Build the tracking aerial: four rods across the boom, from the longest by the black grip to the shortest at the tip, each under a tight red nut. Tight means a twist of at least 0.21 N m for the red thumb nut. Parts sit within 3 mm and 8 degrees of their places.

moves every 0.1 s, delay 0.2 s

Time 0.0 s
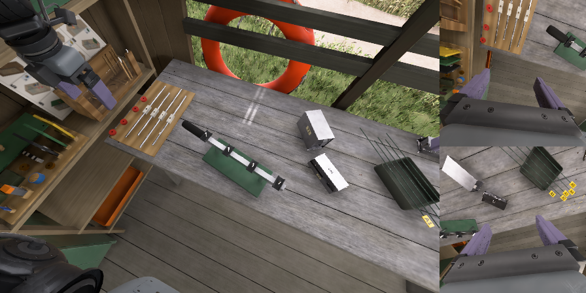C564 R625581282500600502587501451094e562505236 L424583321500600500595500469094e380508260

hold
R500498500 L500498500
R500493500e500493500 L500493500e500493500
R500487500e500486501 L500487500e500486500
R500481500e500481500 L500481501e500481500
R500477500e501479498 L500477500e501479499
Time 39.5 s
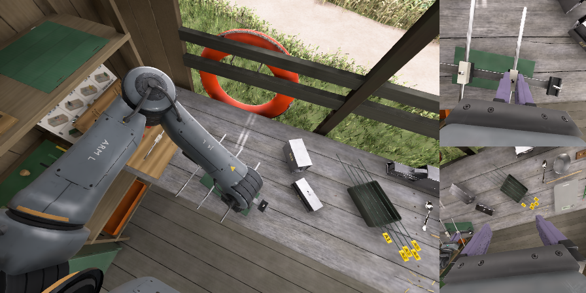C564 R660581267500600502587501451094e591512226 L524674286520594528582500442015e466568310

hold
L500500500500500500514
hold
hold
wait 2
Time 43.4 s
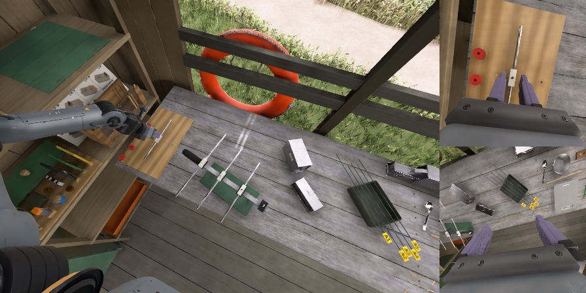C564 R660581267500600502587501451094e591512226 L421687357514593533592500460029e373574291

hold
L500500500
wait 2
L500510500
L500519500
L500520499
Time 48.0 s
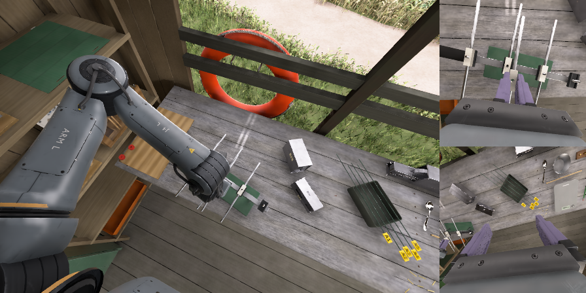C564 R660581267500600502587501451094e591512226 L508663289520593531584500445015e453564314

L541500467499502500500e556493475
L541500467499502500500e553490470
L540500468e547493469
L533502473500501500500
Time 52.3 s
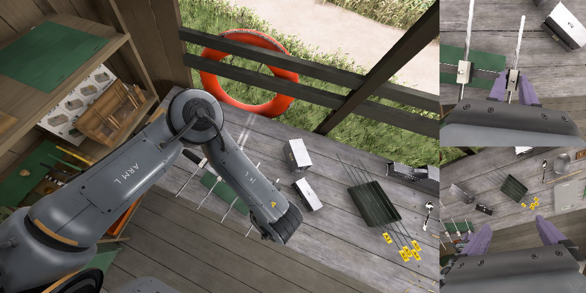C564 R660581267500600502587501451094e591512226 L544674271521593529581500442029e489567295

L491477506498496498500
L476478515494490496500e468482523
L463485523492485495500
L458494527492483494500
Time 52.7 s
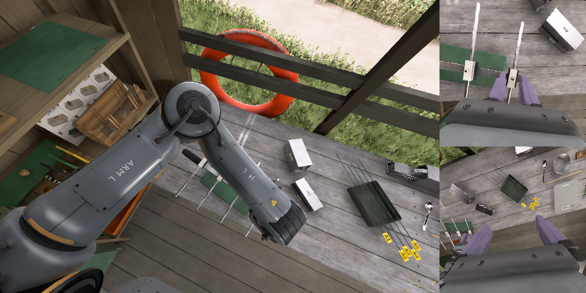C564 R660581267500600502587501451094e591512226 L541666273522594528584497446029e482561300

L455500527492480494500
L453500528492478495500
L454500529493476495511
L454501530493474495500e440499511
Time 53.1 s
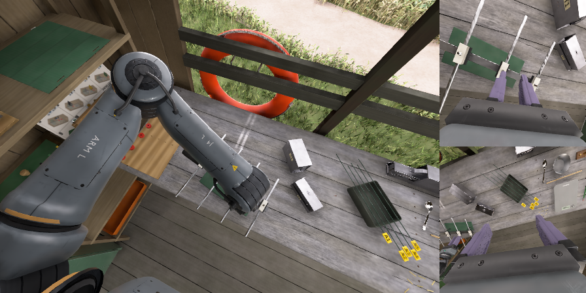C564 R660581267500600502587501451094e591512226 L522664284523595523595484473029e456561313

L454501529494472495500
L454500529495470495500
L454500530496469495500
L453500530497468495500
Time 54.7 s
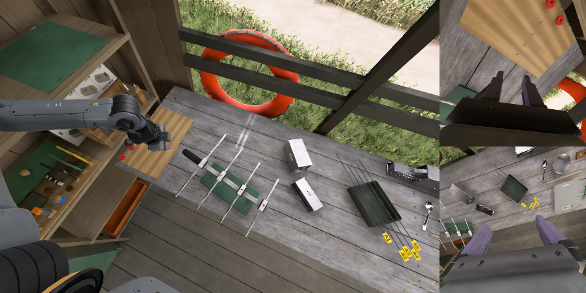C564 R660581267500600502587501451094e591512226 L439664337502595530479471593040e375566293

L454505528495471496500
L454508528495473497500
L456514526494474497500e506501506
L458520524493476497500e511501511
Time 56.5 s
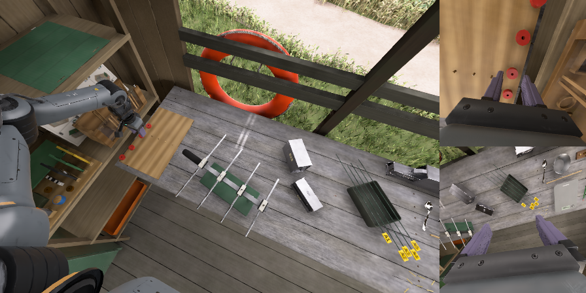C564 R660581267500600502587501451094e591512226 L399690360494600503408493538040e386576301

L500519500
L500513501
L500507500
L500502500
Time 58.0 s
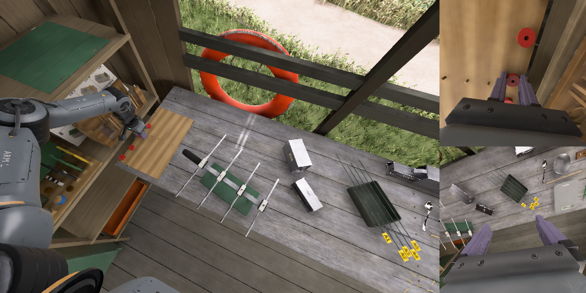C564 R660581267500600502587501451094e591512226 L398697361494600503408493538027e389581302

L502460501504500501500
L505453499508501501500
L514451496511502500500
L521454491512502500500
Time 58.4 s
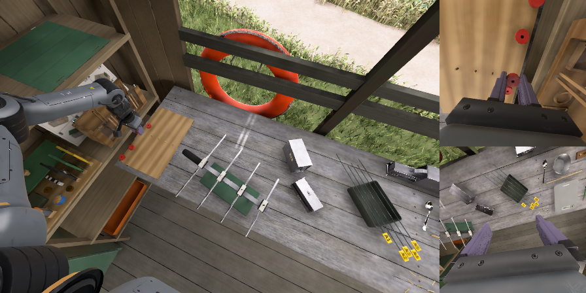C564 R660581267500600502587501451094e591512226 L400681361493599510408490538027e380572297

L532462486512503500500
L540471483511503499500e489493488
L545481480509503498500
L548490478506504497500
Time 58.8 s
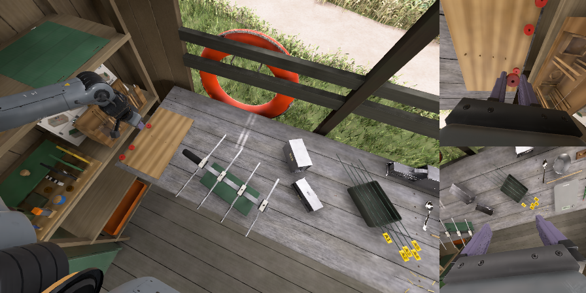C564 R660581267500600502587501451094e592512226 L410665356494596526410483539027e371568289

L549497475503504497500
L550500475502504497500
L550501475499504497500e521497520
L549501474496504497500e526494523
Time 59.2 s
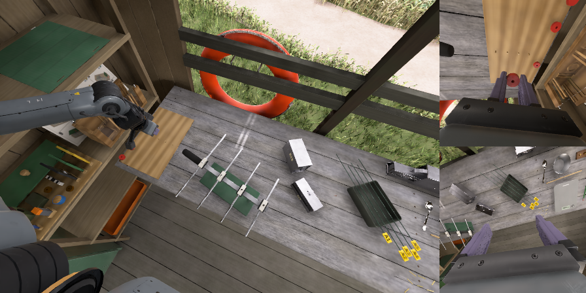C564 R660581267500600502587501451094e591512226 L434661345500594535411484543027e373567291

L549500474493503497500e531493525
L549501473490503498500
L549502472489503500500
L548501472488503501500
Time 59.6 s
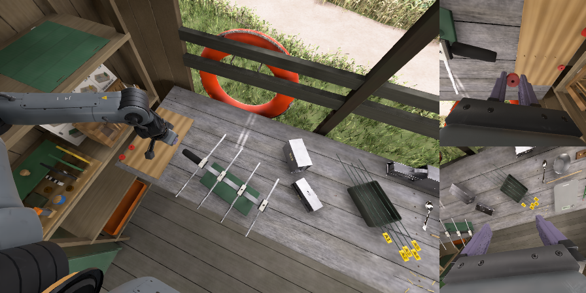C564 R660581267500600502587501451094e591512226 L456661333505597526413492549027e387565302

L547501472487503502500e551496523
L546501473487502503500
L538503478490501503500
L526506483493501503500
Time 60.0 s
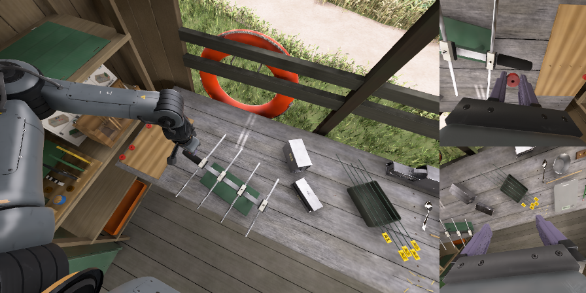C564 R660582267500600502587501451094e591512227 L477663321503600507415498553027e408565312

L513504491
L504501498499500500500
hold
hold
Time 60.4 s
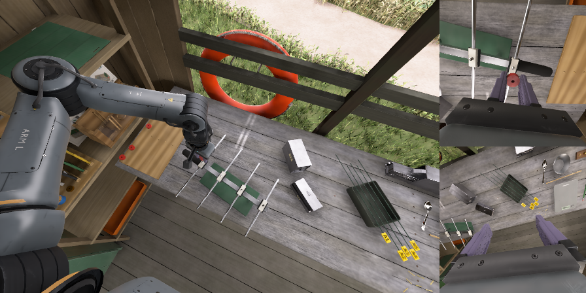C564 R660582267500600502587501451094e591512227 L484664316500600501416500554027e417566315

hold
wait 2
L497506496
L495512493
L496512494
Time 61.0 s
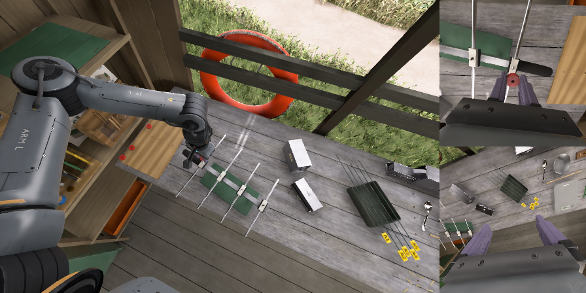C564 R660582267500600502587501451094e591512227 L484664316500600500416500554027e417566315

L499508498
L501506501
L501506501
L500507500
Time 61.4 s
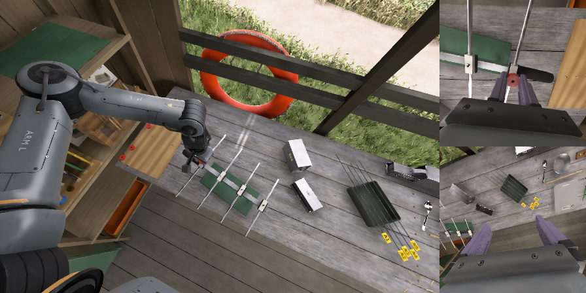C564 R660582267500600502587501451094e591512227 L483669314500600500416500554027e417569314

L500508500
L500505500
hold
hold
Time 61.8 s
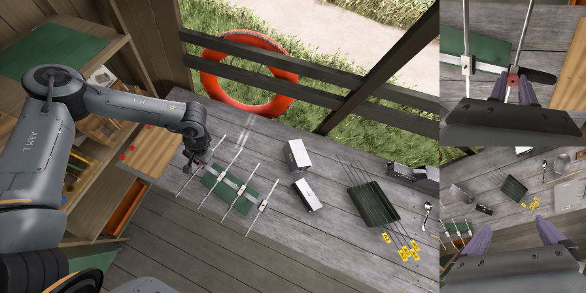C564 R660582267500600502587501451094e591512227 L483672314500600501416500554028e417571315

L499501500499523500500e503494502
L499501500499545501500
L499501500500553501500
L499501500500554500500e504489501
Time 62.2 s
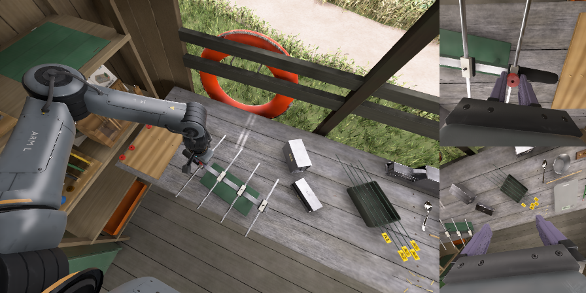C564 R660581267500600502587501451094e591512226 L483671314500600500431500572027e418568315

Re500500500 L499501500500554500500
L499501500500554500500
L499501500500554500500e506490500
L499501500500554501500
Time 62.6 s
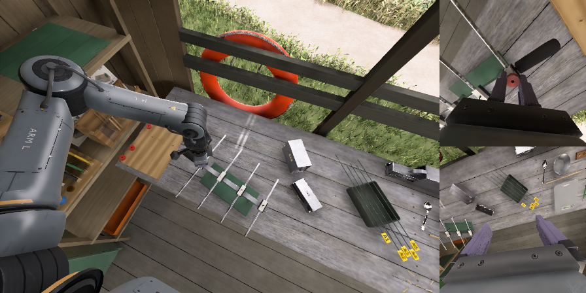C564 R660582267500600502587501451094e591512226 L483671314500600500505500600027e420564315

L499501500500554500500e503496500
L499501500500554500500
L499501500500554500500
L499501500500554500500e498503500
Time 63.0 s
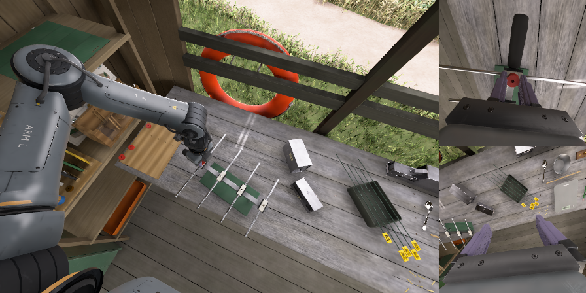C564 R660581267500600502587501451094e591512226 L483671314500600500576500565027e422561315

L499501500500553500500
L499501500500553500500e501500500
L499501500500554500500e499503500
L499501500500554500500
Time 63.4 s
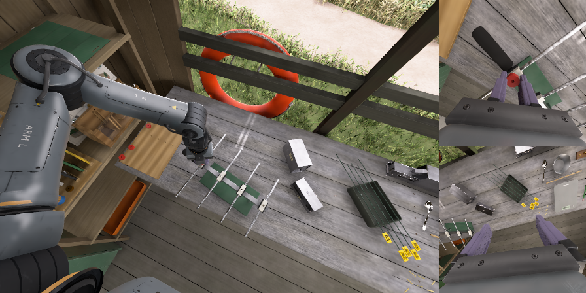C564 R660581267500600502587501451094e591512226 L483671314500600500599500489027e422561315

L499501500500553500500e500501500
L499501500500553500500e499502500
L499501500500553500500
L499501500500554500500e499502500
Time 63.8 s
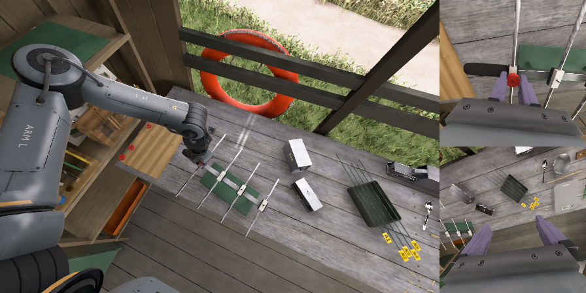C564 R660581267500600502587501451094e591512226 L483671314500600500560500420027e422561315

L499501500500554500500
L499500500500553500500e500499500
L499500500500553500500e498501500
L499500500500554500500
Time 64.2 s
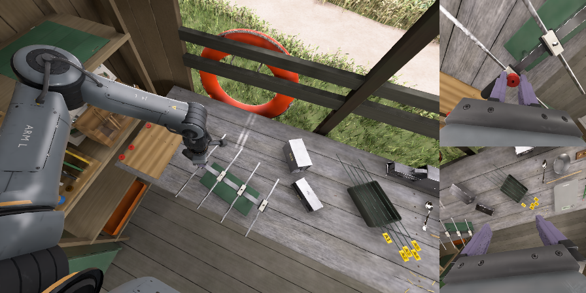C564 R660581267500600502587501451094e591512226 L483671314500600500482500402027e422561315

L499500500500554500500
L499500500500554500500
L499500500500553500500
L499500500500549500510e511484499
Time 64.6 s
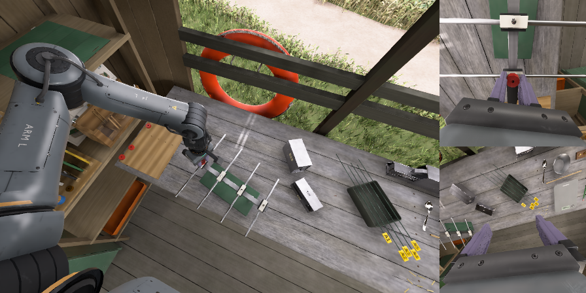C564 R660581267500600502587501451094e591512226 L483671314500600500416500446027e423559315

L499501500500531500509
L499502500500508500500
L499502500500480501500e502502500
L499503500500457501500e493515501
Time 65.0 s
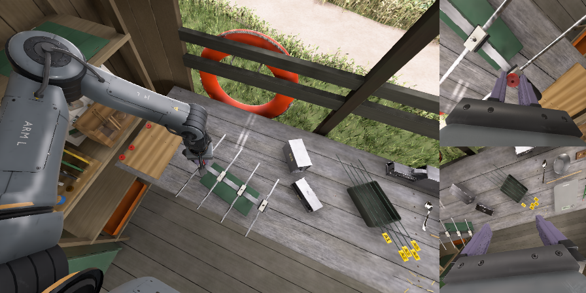C564 R660581267500600502587501451094e591512226 L483672314500600500400500500027e426555315

L501501500501447500500
L500500500501445500500
L500499500500445499500
L500500500500445499500
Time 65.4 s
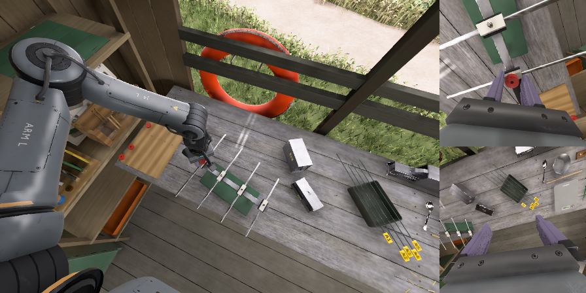C564 R660580267500600502587501451094e592512226 L483671314499600500419500441036e423560315

L500500500500445500500
L501500500500445500500
L500500500500445500500
L499500500500445500500
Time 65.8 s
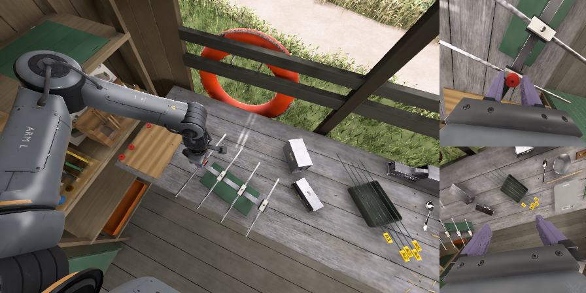C564 R660580267500600502587501451094e592512226 L483671314500600500480500402036e420564315

L500500500500446500500e498507500
L501500500501446500500e500503500
Re499498501 L501501500501445501500e501502500
L500501500500445500500
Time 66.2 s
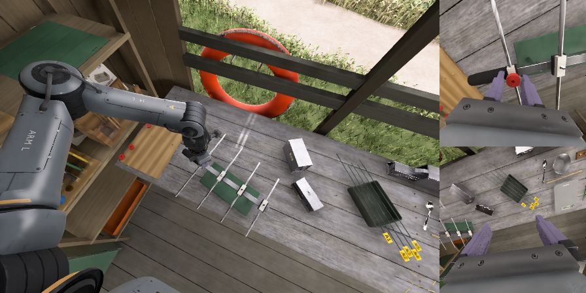C564 R660581267500600502587501451094e591512226 L483672314500600500567500426036e418569315

L500500500500446500500
L500500500500445500500e496508499
L500500500500445500500
L500500500500446500500
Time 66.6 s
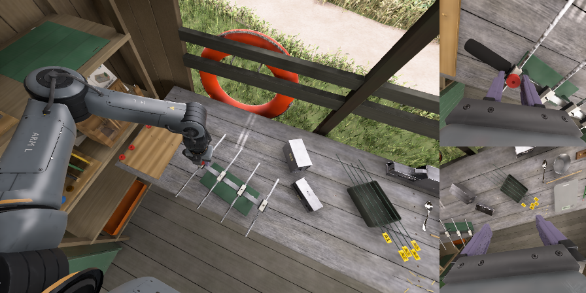C564 R660581267500600502587501451094e591512226 L483672314500600500600500500036e417573314

L500500500500446500500e498507499
L500500500500445500500e500502500
L500500500500445500500
L500500500500445500500e500499500
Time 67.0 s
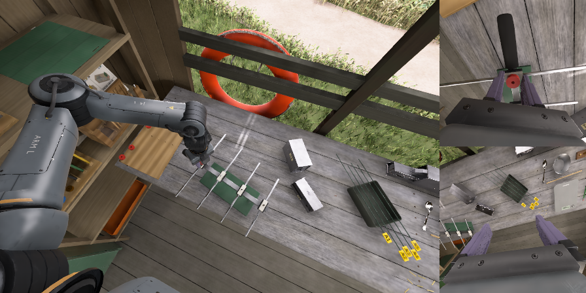C564 R660581267500600502587501451094e591512226 L483672314500600500567500574036e416575314

L500500500500445500500e503492501
L500500500500445500500
L500500499500446500500e498505499
L500500499500445500480e500499500
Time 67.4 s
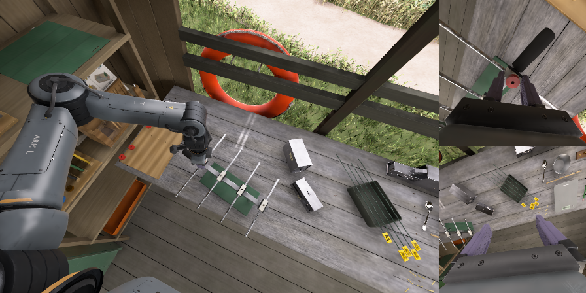C564 R660581267500600502587501451094e591512226 L483672314500600500489500599036e416575314

L500500501500445500500e502496501
L500500501500448500500
L500500499500467500500
L500500500500488500500
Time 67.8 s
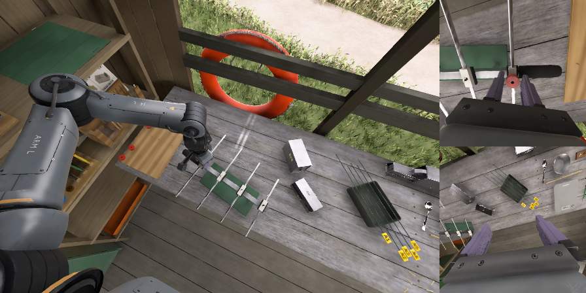C564 R660581267500600502587501451094e591512226 L483672314500600500419500559036e416575314

hold
hold
hold
hold
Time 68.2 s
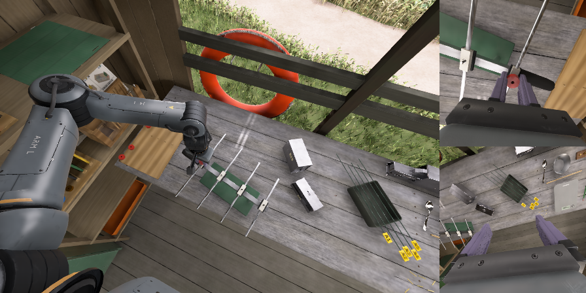C564 R660581267500600502587501451094e591512226 L483671314500600500409500542025e416576314

L499500500500523500500
L499500500500547500500
L499500500500554500500e502490501
L500500500500554500500
L500500500500555501500
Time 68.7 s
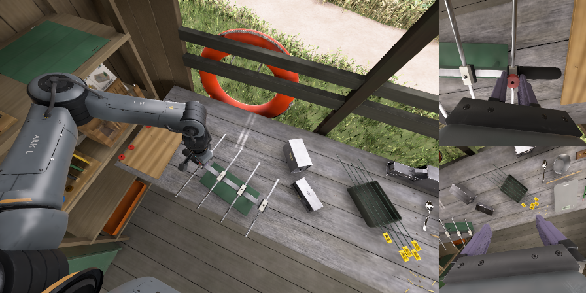C564 R660581267500600502587501451094e591512226 L483672314500600500436500577025e416575314

L500500500500555501500e504492501
Re500501499 L500500500500555500500
L500500500500555500500e504490501
L499500500500555500500
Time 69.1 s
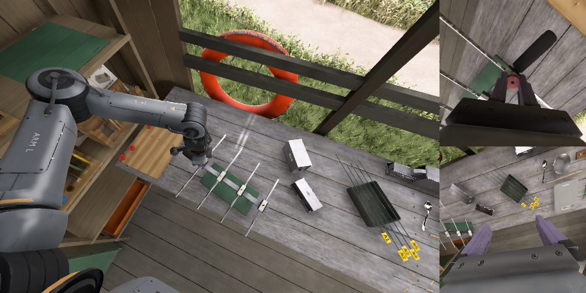C564 R660582267500600502587501451094e591512227 L483673314500600500514500599025e417573314

L499500500500555500500e504487501
L499500500500555501500
L499500500500555501500
L499500500500555500500
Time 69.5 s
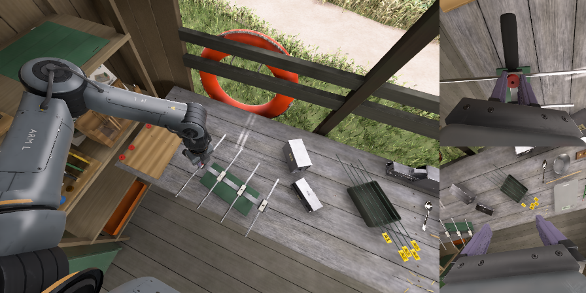C564 R660581267500600502587501451094e591512226 L483672314500600500583500555025e419567315

L499500500500554500500e506489500
L499500500500555500500
L499500500500555500500e500497500
L499499500500555501500
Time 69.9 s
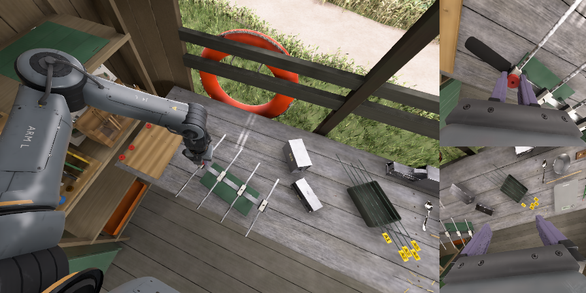C564 R660581267500600502587501451094e591512226 L483672314500600500594500465025e422561315

L498499500500555501500e502498500
L498499500500555500500e497501500
Re500500500 L498499500500555500500
L498499500500555501500e498502500
